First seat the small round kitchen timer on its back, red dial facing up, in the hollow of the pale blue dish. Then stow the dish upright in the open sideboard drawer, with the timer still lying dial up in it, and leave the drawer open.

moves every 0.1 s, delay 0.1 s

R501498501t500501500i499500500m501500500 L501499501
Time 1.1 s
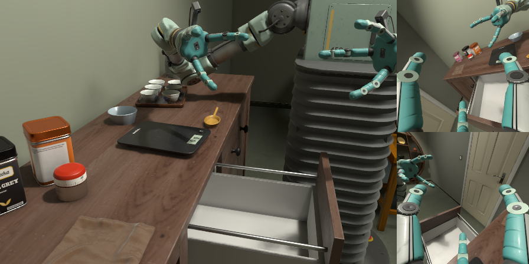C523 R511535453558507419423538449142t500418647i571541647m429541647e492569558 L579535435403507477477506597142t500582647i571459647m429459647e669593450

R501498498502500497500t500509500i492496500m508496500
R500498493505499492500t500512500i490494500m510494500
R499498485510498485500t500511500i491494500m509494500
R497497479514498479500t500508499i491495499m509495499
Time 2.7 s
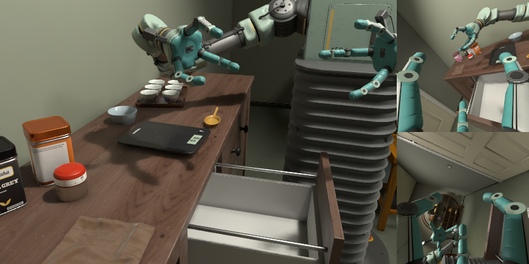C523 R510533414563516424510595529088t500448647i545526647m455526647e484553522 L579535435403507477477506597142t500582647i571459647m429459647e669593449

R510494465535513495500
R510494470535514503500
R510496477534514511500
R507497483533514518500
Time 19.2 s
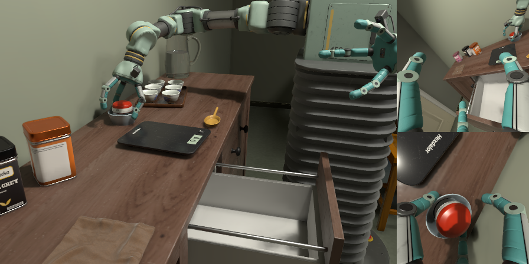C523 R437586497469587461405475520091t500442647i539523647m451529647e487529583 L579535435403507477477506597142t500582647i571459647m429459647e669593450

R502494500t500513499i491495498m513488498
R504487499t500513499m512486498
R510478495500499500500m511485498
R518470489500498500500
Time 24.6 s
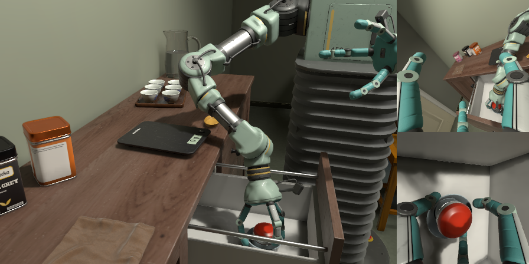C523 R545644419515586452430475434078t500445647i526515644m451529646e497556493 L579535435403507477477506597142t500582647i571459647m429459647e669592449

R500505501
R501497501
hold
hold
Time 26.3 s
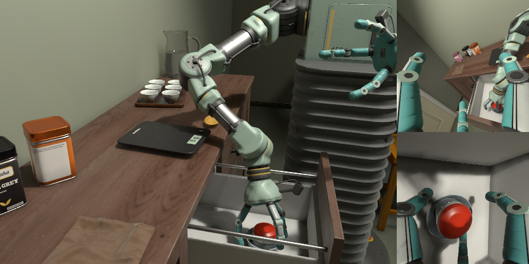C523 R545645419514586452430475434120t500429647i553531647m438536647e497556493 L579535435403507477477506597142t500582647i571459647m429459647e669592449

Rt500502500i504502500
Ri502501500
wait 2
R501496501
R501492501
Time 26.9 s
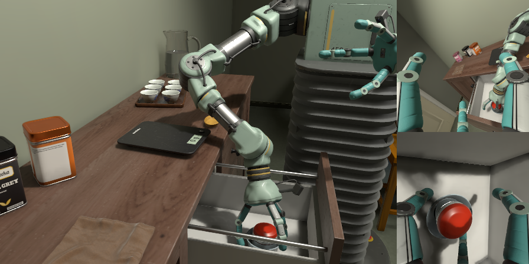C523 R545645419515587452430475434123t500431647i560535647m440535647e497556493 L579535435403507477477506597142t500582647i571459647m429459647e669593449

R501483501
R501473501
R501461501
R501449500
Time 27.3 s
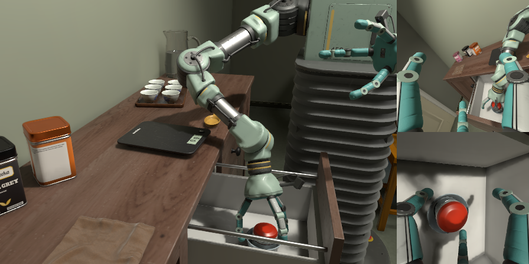C523 R545637420514586452430475434123t500431647i560535647m440535647e495551494 L579535435403507477477506597142t500582647i571459647m429459647e669593449

R501439500
R501434500
R501432501
R501433501
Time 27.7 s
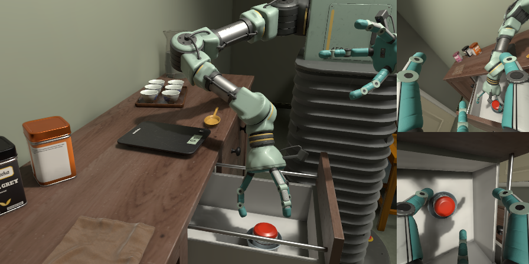C523 R545616419514586452430475434123t500431647i560535647m440535647e491538494 L579535435403507477477506597142t500582647i571459647m429459647e669593449

R501434501
R501437501e495458501
R501444501e497463501 Le500500500
R501456500
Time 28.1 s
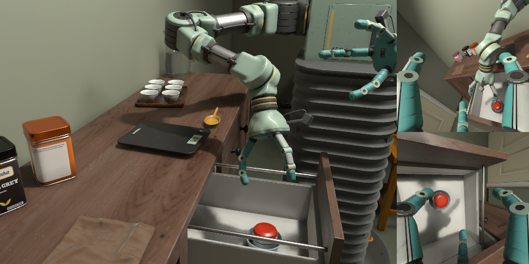C523 R544594420514586452430475434123t500431647i560535647m440535647e488524496 L579535435403507477477506597142t500582647i571459647m429459647e669593449

R501470500
hold
R501494501
hold
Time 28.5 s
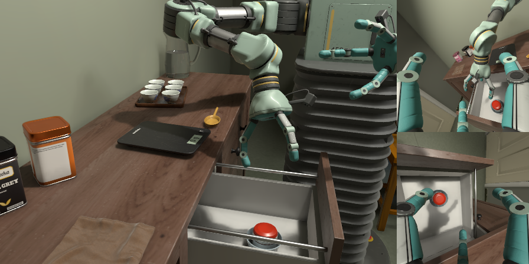C523 R545587419514587452430475434123t500431647i560535647m440535647e488519496 L579535435403507477477506597142t500582647i571459647m429459647e669592449

hold
hold
hold
hold
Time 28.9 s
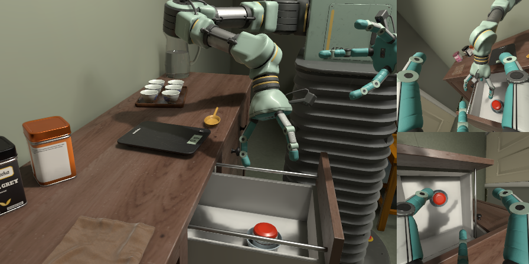C523 R544587419514587452430475434123t500431647i560535647m440535647e488519496 L579535435403507477477506597142t500582647i571459647m429459647e669593449

hold
hold
hold
hold
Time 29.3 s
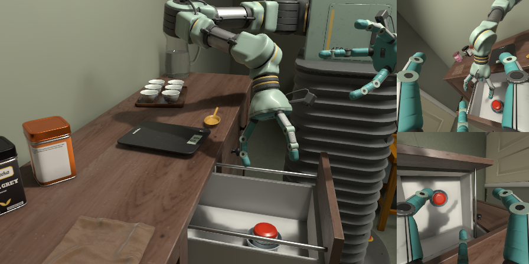C523 R544587419514586452430475434123t500431647i560535647m440535647e488519496 L579535435403507477477506597142t500582647i571459647m429459647e669592449

done
